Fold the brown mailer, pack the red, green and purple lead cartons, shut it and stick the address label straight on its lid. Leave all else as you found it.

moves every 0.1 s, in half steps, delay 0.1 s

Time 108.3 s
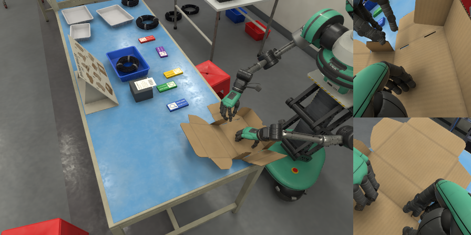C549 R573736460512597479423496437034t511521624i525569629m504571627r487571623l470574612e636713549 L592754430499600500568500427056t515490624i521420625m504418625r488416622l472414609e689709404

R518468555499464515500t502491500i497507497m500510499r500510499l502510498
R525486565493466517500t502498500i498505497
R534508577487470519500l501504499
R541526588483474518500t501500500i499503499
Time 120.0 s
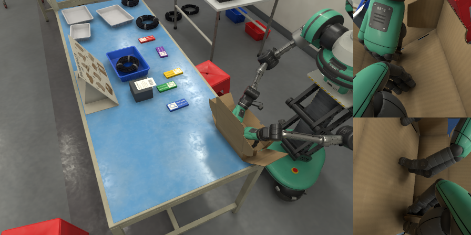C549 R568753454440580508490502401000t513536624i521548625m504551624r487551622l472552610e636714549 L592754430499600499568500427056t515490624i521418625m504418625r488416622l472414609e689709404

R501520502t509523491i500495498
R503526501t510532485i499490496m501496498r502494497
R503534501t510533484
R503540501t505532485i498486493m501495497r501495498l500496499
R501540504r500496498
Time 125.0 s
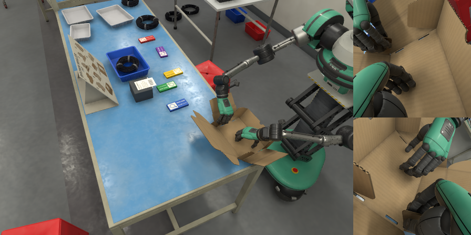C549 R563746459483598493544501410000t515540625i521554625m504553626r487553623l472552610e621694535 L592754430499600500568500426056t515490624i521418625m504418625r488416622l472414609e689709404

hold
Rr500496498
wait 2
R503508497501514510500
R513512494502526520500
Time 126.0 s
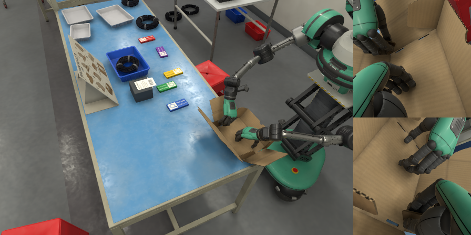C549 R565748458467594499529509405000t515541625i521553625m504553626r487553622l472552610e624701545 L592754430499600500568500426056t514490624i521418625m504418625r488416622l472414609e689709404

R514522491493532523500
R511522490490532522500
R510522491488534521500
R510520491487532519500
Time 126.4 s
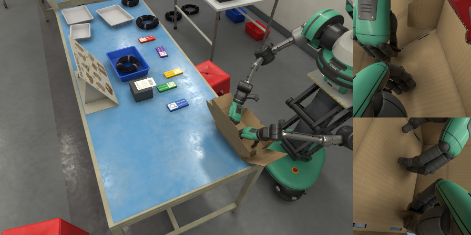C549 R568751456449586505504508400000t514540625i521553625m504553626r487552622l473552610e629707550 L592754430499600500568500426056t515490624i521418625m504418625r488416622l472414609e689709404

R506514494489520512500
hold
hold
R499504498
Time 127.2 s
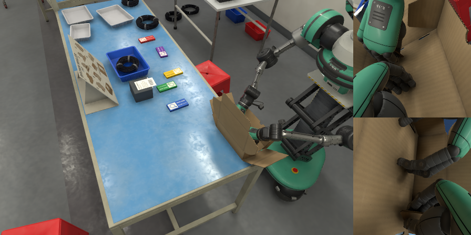C549 R569753455441580507489501401000t514541625i521553625m504553625r487552622l474551609e635712550 L592754430499600500568500426056t514490624i521418625m504418625r488416622l472414609e689709404

R498538501501502496500i500486494
R499538503t505532484m501492496r501496498l500499500
hold
hold
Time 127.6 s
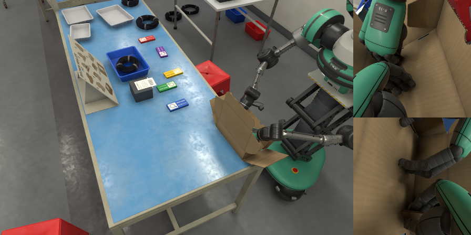C549 R569754454440580506489499401000t514540625i520552624m504552625r487551621l473550609e635712550 L592754430499600499568500426056t514489624i521418625m504418625r488416622l472414609e689709404

L500490500t502491500i500507500m500505500r500510500l500510500
L497450503504498499500t502485499i500510499m500506499l500507500
L482414510506492506500t501490500i500507500m500504500r500505500l500503500
L476406516509490508500t500501501i500501501r500501500l500499500
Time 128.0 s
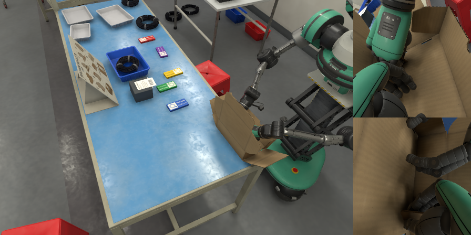C549 R569754454440580506489499401000t514540625i520552624m504551625r488551621l473550609e635713550 L592748431499600500569501427040t516479623i521426625m504423624r488425622l472422610e689708403

L470408518509488508500t499500501i500503501m500504501r500505500l500503500
L468412519509488508500t500498500i500505500l500503499
L460420519509488508500t500496500i500506500m500505500r500505500
L451430516509488508500t500496500i500506500m500505500r500505500l500504500
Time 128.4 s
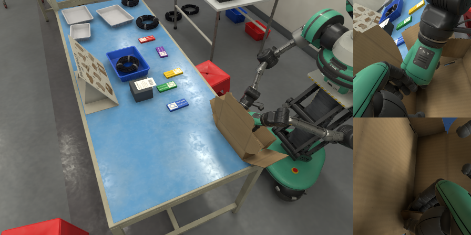C549 R569754454440580506489499401000t514540625i520552624m504551625r488551621l473550609e635713550 L587728435492600506574510434035t515478624i521429625m504426625r488429622l472424609e686705402

L435454508t500497500i500505500m500505500r500505500l500506500
L427480501503496501500t500497500i500506500m500505500r500505500
L422496498t500496500i500506500m500505500r500506500l500505500
L427502496i500506500m500505500r500505500l499505500
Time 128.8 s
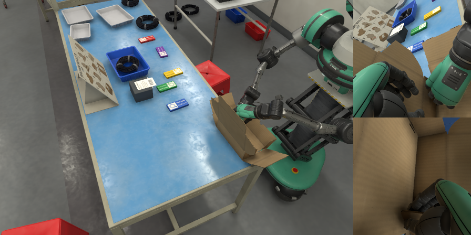C549 R569754454440580506489499401000t513540625i520552624m504551625r488551621l472550610e635713550 L574720437489599509577514438025t515474624i521436626m504432625r488435622l474430609e677699407

L451504497t500496500i500506500m500505500r500506500l499504500
L485504494t500502500i500494500m500497500r500494500l498495500
L537500486t500509500i500486500m500490500r500487500l497489501
L581498476t500515500i500482500m500486500r500482500l497485501
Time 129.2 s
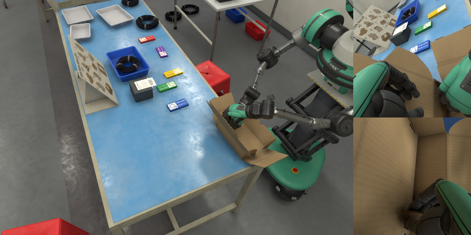C549 R569754454440580506489500401000t513540625i520552624m504552625r488551621l472550610e635713550 L568719437489599509577514438021t515472624i521438626m504435625r488436622l475433609e670693411

L606498470t500517500i500481500m500484500r500481500l496477499
L612498468502500499500t500518500i500482500m500483500r500486500l497476496
L611502466504500501500t500516500i500483500m500483500r500484500l500481495
L610508462506500504500t500511500l502494498
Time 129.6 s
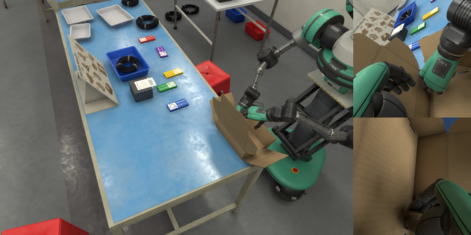C549 R569754454440580506489499401000t514540625i520552624m504551625r488551621l472550610e635713550 L590717431487599509577516439064t515492625i521414626m504414626r488415622l470405607e687703400

L606516457509500508500r500493499l502501500
L604520452512498511500
L605524447514498512500l500502501
L605526447515498514500
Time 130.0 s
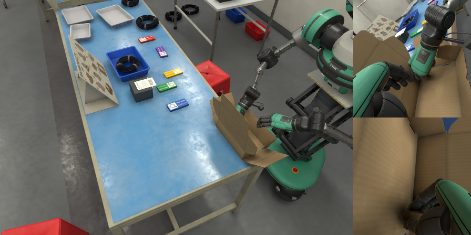C549 R569754454440580506489499401000t514540625i520552624m504551625r488551621l472550610e635713550 L612720422479597515576526441080t515501624i521406626m504406625r488406621l473404606e712710392

L603528448516496516500
L597534450514496518500
L585550451518494522500
L571568454519492525500
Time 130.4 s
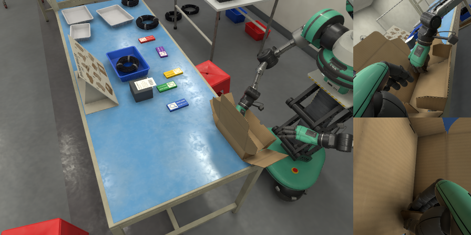C549 R569754454440580506489499401000t514540625i520552624m504551625r488551621l472550610e635713550 L632725412465591524573542447080t515501624i521406626m504406625r488405621l473405607e742710392

L555584457519488527500
L542590461518488530500
L534592464518488530500
L533592464518488530500
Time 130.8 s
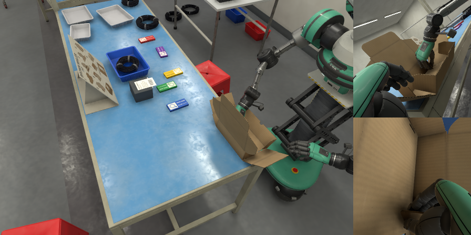C549 R569754454440580506489499401000t514540625i520552624m504551625r488551621l472550610e635713550 L643741404444576532565564460080t515501625i521406626m504406625r488405621l473405607e757717410

L533592464518488530500
L529586467517488528500
L517556480512492517500
L504524492
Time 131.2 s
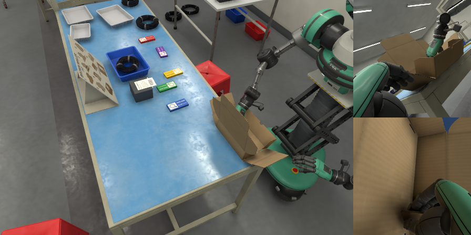C549 R569754454440580506489499401000t514540625i520552624m504551625r488551621l472550610e635713550 L649756398428560535553580473080t515501625i521406626m504406625r488405621l473405607e753725425

hold
L497502499
hold
hold
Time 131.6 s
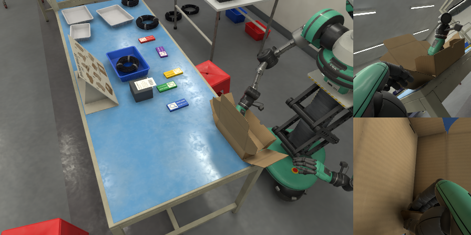C549 R569754454440580506489499401000t514540625i520552624m504551625r488551621l472550610e635713550 L650759397426557535551582475080t515501625i521406626m504406625r488405621l473405607e752725426

L495502497
hold
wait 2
L466506486501500502500t500495500i500503500m500505500r500506500l500504502
L439510474501500504500i500509500
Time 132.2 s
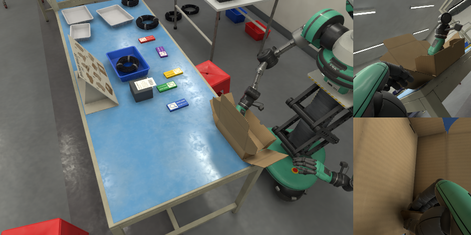C549 R569754454440580506489499401000t514540625i520552624m504551625r488551621l472550610e635713550 L649759397426557535552582475080t515501625i521406626m504406625r488406621l473405607e752725425

L424510466503502503500m500505500r500506500
L428510465503500503500t500496500i500502500m500505500r500504500l500504501
L428510467501500504500t500496500i500501500
L432508472503500501500t500494500i500501500m500501500r500500501l500501500
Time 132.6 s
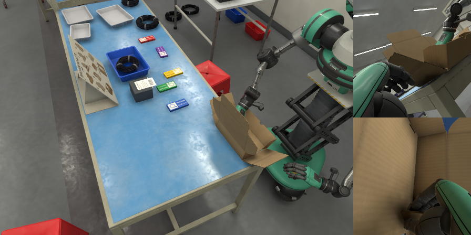C549 R569754454440580506489499401000t514540625i520552624m504551625r488551621l472550610e635713550 L635760391424554537548584476067t515495625i521413626m504413625r488413621l473411609e738727419

L453496490514498498500t500499500i500499500r500499500l500499500
L478482509525494494500t500499500e504502507
L492476521533494491500t500501500
L495472525535494491500t500503500i500498499m500498500r500498500l500499500
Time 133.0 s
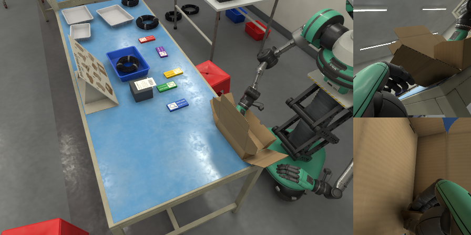C549 R569754454440580506489499401000t514540625i520552624m504551625r488551621l472550610e635713550 L627758390424550542550586488064t515492625i521412626m504413625r488413621l473410609e730727416

L493474523535494491500t500504500m500497500r500497500l500498499
L493476523533496491500t500504500i500498500m500497500r500497500l500498499
L493476523533496491500t500504500i500497500m500497500r500497500l500497499
L495474523533496491500
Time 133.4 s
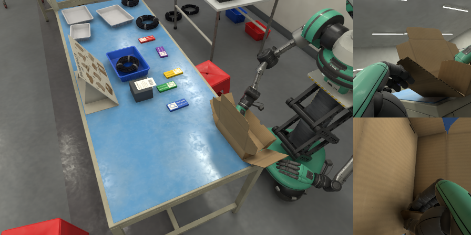C549 R569754454440580506489499401000t514540625i520552624m504551625r488551621l472550610e635713550 L627752396426544551556583510070t515496625i521410625m504410625r488410621l473411609e734728421

L495474523535494493500t500503500i500498500m500497500r500497500l499495498
L493476523535494493500t500503500i500497500m500497500r500497500l499496499
L492476526533496491500t500503500
L492476526531496492500t500503500i500497500m500497500r500497500l499496498
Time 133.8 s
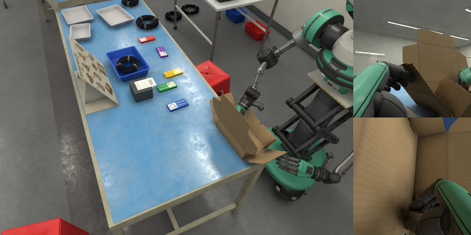C549 R569754454440580506489499401000t514540625i520552624m504551625r488551621l472550610e635713550 L626745401426534558559574532078t515500625i521407625m504407625r488406621l473406608e739729426

L489480531522494495500t500503500i500496500m500497500r500497500l500497499
L485486537512492498500t500503500m500497500r500497500l500497499e519498519
L482490542508494499500t500504500i500495500m500496500r500496500l500497499e520496510
L482492542506494500500i500496500l500498499e520496508
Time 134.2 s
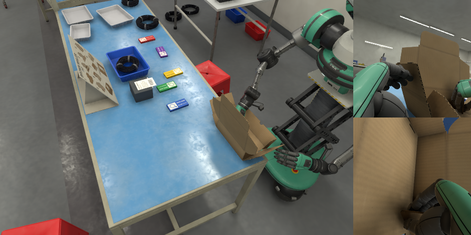C549 R569754454440580506489499401000t514540625i520552624m504551625r488551621l472550610e635712550 L624741408425529559560567544085t515503625i521403625m504403625r488403621l472402606e743729431

L482492542506492500500t500504500i500496500m500495500r500495500l500497498e514500517
L481490544506492498500i501495499e512500519
L481490544506494498500t500504499i501494498m500495500r500495500l500495498e507500523
L481490540504494501500t500501500i501497499m500499500r500499500l499497499e500502527
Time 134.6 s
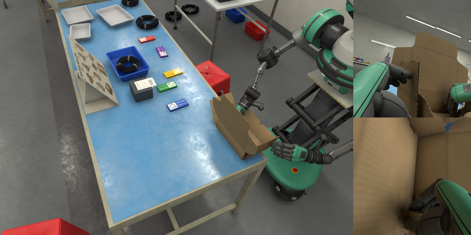C549 R569754454440580506489499401000t514540625i520552624m504551625r488551621l472550610e635712550 L621738418422526557558565550096t515508624i521396625m504398626r488397622l473401605e746728433

L481496525500498506500i501499500r500501500
L482500510494502513500t500496501i500501501m500502500r500503500
L481500500488506516500t500493502i500504501m500501500r500504500l500502501
L481502500487506517500t500479503i499512503m500505500r500504500l500503502
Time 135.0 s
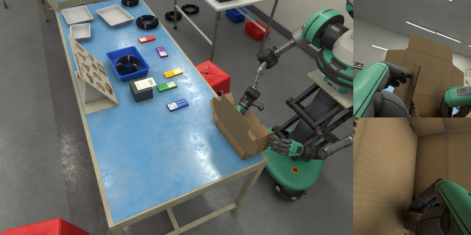C549 R569754454440580506489499401000t514540625i520552624m504551625r488551621l472550610e635712550 L619737422420522556553569549095t515508624i521396625m504398626r488398622l472399604e744729438

L481502500488506514500t501465502i500517503m500509500
L481502500488506514500t501463500i500516502m500510500
L481502500488506516500t501475498i500511501m500507500r500502500l500501501
L481502500488506516500t500489497i500506499m500507500r500505500l500502501
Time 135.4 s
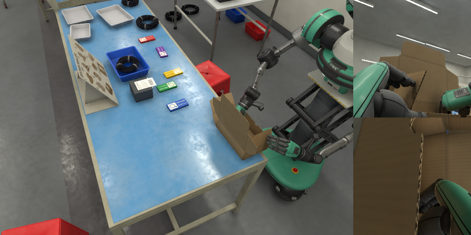C549 R569754454440580506489499401000t514540625i520552624m504551625r488551621l472550610e635712550 L616736423420518557546579540048t516475627i520417629m504407626r488401622l472403606e737731439

L481502500488506514500t500486492i500517494m500520498r500510500l500507503
L480502502487506513500t499490494i501512495m500518498r500511500l500508503
L478502505484510503500t498498497i501504497m500508499r500507500l500505502
L482504508480514492500t498510502i501500500m500501501r500510500l500511501e500496448
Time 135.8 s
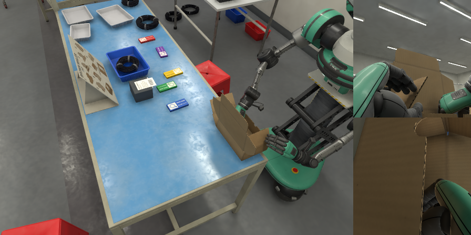C549 R569754454440580506489499401000t514540625i520552624m504551625r488551621l473550609e635712550 L613736423421514559539587531021t517463621i520428625m504426624r488412622l472410609e730731438

L486504509477516487500t498523504i500492501m500493502r500505500l500506500e509492436
L487508511478516484500t497518503i500497500m500499501r500508500l500509500
L483510512478518484500t496528503i500492500m500495500r500499500l500498500
L484512516477518482500t495525503i501499500m500502500r500503500l500503500
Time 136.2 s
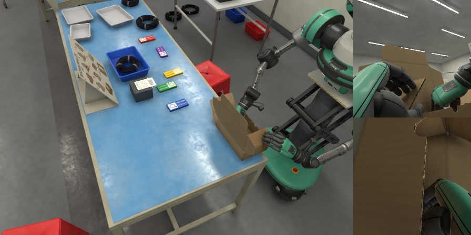C549 R569754454440580506488499401000t514540625i520552624m504551625r488551621l473550609e635712550 L612735424429529564548587513030t518467622i521422625m504422625r488420622l472419609e731730427

L486516515477512480500t495534501i501495500m500496500r500497500l500496500
L488522514478508478500t494533501i500502500m500501500r500501500l500501500
L488528514477506476500t494542499i500497500m500494500r500495500l500495500
L486532515477506476500t494542499i500499500m500497500r500498500l500499500
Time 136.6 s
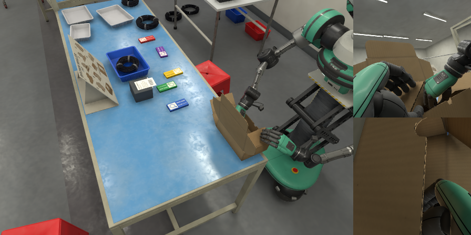C549 R569754454440580506488499401000t514540625i520552624m504552625r488551621l473550610e635712550 L611735426438545564557582497036t517470622i521419625m504420625r488419622l472417610e731727416

L487536517479506473500t494546498i500498500m500496500r500498500
L489540518479506475500t494546498
L490542516486504483500t497525502i500502500m500500501
L494544513t498512502i500504500m500503500
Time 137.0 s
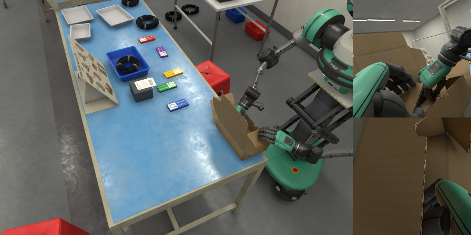C549 R569754454440580506489499401000t514540625i520552624m504552625r488551621l472550610e635712550 L609734427449565557569570482041t517473622i521418625m504416625r488417622l472416610e731721405

Lt499503501i500509499m500505500r500506500l500505500
Lt499502501i499510499m500508499
Lt498511503i500505499m500506499
Lt497516504i500501500m500504499r500502500
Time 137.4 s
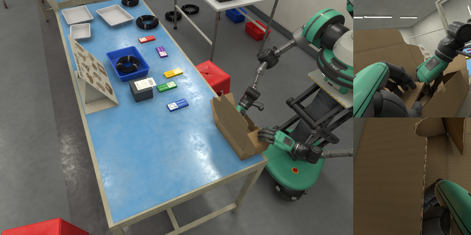C549 R569754454440580506489499401000t514540625i520552624m504552625r488551621l472550610e635712550 L610736427450566556570569480029t518464619i521423625m504416625r488421622l473420610e731721404

L491530511492500490500t497518505m500503500r500501500
L490532514481500479500t497518505i500500501m500504501e495474458
L488536516472500471500t497522505i500497501m500503501r500498500l500497500e490460442
L488540516469500470500t496520505i500499501m500505501r500501500l500499500
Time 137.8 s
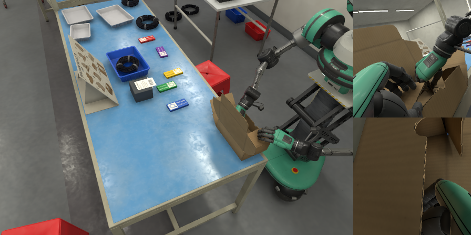C549 R569754454440580506489499401000t514540625i520552624m504552625r488551621l472550610e635712550 L610736427455574549575562475029t519465620i521423625m504417625r488422622l473421610e731718400

L492540513473500475500t494530504i500494500m501500500r500495500l500494500
L496542508477502482500t492529505i500502500m500505500r500502500l500500499
L499542504479502488500t491539504i500497500m501500500r500496500l500497499
L502542499480504490500t489539504i500503500m500504500r500502500l500499500
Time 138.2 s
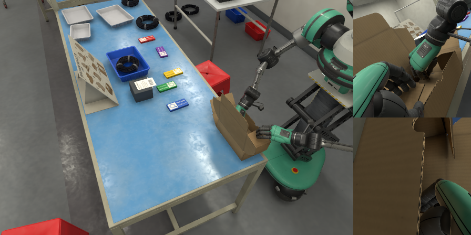C549 R569754454440580506489499401000t514540625i520553624m504552625r488551621l472550610e635712550 L609737427465587534582546466030t521465620i521420626m504418626r488420622l473417609e727711391

L503542497481504487500t487550501i500496500m500499500r500495500l500497500
L504544494479504488500t485548501i500502500m500501500r500501500l500499501
L506546492477502488500t483555497i500497500m500498500r500497500l500499500
L506548487477504488500t481552497i500501500m501501500r500502500l500498500
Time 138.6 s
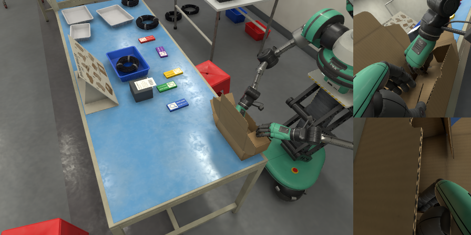C549 R569754454440580506489499401000t514540625i520553624m504552625r488551621l472550610e635712550 L610737428469592523583538459032t523466621i521419626m504418625r488418622l473414610e725709389

L500550481477510493500t481557495i500494499m501495499r500496500
L490554476473518500500t480555496i500496500m500499500r500498500l500498500
L482556470471522507500t479555495i500493499m500496500r500495500l500498500
L478560465469522508500t477552496i500497500m499500501r500499500l500501500
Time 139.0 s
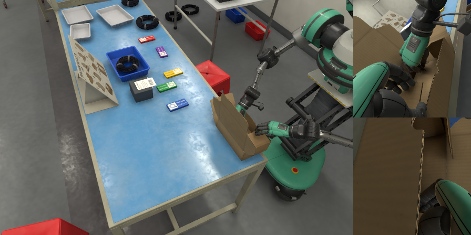C549 R569753455440580506489499401000t514541625i520553625m504552625r487551621l472550610e635712550 L609736427470595512579532447037t525468622i521415625m504416625r488416622l472411609e722707388

R492508494502500499500 L491508492501500497500t475550496l500499500
L494508496509494495500t474548497
R491510492 Lt478533493i500501500m500500499l499498499
L499522496t495508497i500502500l499498499
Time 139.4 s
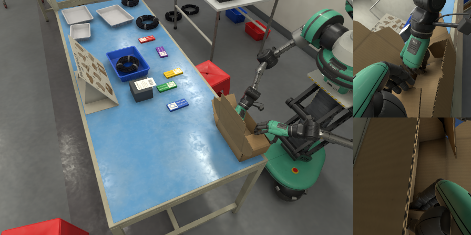C549 R569753453440580506489499401000t514541625i520554625m504552625r488551621l473550610e635713550 L607735425470595510578531445078t505506622i521412625m504415626r488414622l473412610e720707387

Lt507487503i500503500
R499510503499500498500 Lt514481505i500502500l499498499
Lt512488504l500496499
Lt508490503i500505500m500502500r500505500l500502499
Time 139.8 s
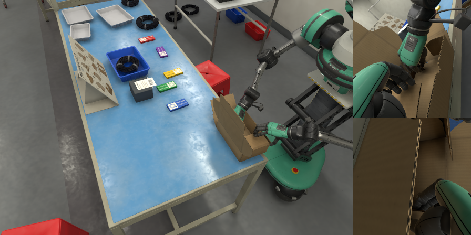C549 R568753453440580506489499401000t514541625i520554625m505552625r488551621l472550610e635712550 L607736425469595510577531444073t509502623i521413625m504415625r488415622l473415610e721707387

Lt504493502i500506500l500503499
Lt503492502
Lt502492501i500504500
R501514502t505535481i499483492m500490495 L498506501t501496501i500502500
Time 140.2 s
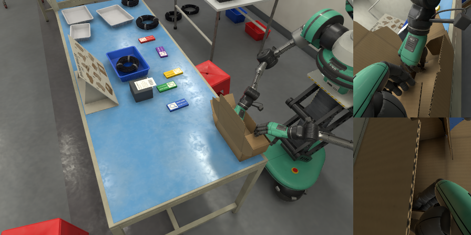C549 R568753453440580506489499401000t514541625i520554625m505552625r488551621l472550610e635712550 L607736425469595510577531444072t510503624i521415625m504416625r488419622l473417609e721707387

R501522502t505536481l501499499 L498506494t500499500i500499500r500499500
R503528501t505536480i499482491 L500506487t500501500m500499500r500498500l500498500
R503532503 L499506484t500502500i500498500m500498500r500497500l500497500
L493508479496504501500t500503500i500498500m500497500r500497500l501500501
